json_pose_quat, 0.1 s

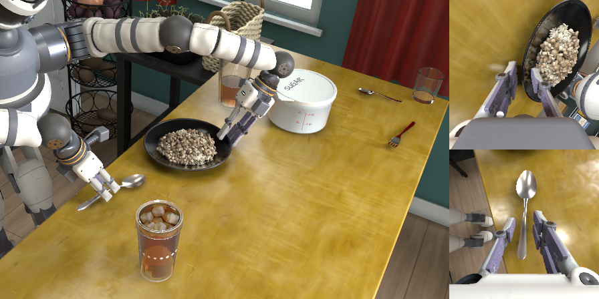R 412 30 39, -2 50 -87, 100 4 0, 32. L 435 410 31, -20 -49 -85, -32 -78 53, 25. Camera 1265 -554 917, -53 61 -59, 70 71 10
{"right": {"position": [0.412, 0.030, 0.039], "rotation": [0.186, -0.671, -0.696, -0.176], "gripper": 0.032}, "left": {"position": [0.435, 0.410, 0.031], "rotation": [0.272, 0.943, -0.185, -0.051], "gripper": 0.025}}

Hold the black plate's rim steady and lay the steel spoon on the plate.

{"right": {"position": [0.412, 0.033, 0.027], "rotation": [0.186, -0.671, -0.695, -0.179]}, "left": {"position": [0.435, 0.410, 0.032], "rotation": [0.272, 0.943, -0.185, -0.052]}}
